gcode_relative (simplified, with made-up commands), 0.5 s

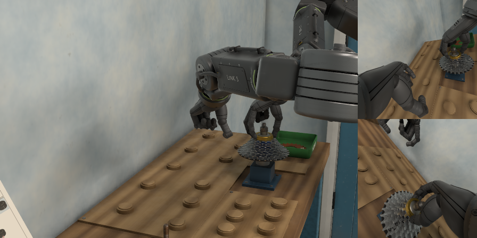R 411 10 122, 1 1 -100, 97 24 1, 35, tips 5 14 104, 23 59 105, 8 64 106, -9 36 47, -18 35 43. L 469 179 166, -18 -21 -96, -74 67 -1, 30, tips 12 -10 91, 13 -69 92, 5 -37 63, -8 -34 55, -18 -33 50. Base. Camera 156 1147 498, 37 -88 -28, -92 -38 -1

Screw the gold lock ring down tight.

T1 G91 G1 X-1.3 Y2.7 Z1.1 A0.0 B-0.1 C-1.4 S20.1
T1 M100 (thumb) 5.1 1.1 -0.8
T1 M100 (index) -0.4 -0.5 -0.1
T1 M100 (middle) 0.3 -1.4 -1.6
T2 G91 G1 X0.0 Y0.0 Z0.0 A0.0 B0.0 C0.0 S30.2
